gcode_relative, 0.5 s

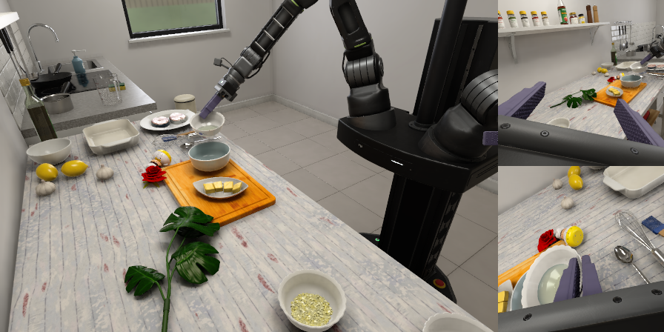R 562 -469 1024, 74 -13 -66, -28 -95 -13, 7. L 359 345 1171, 72 -69 -7, -66 -64 -39, 110. Camera 935 505 1394, -43 -75 -50, -85 52 -5

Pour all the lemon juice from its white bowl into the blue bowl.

T1 G91 G1 X-0.4 Y1.6 Z0.2 A0.0 B0.0 C0.0 S0.0
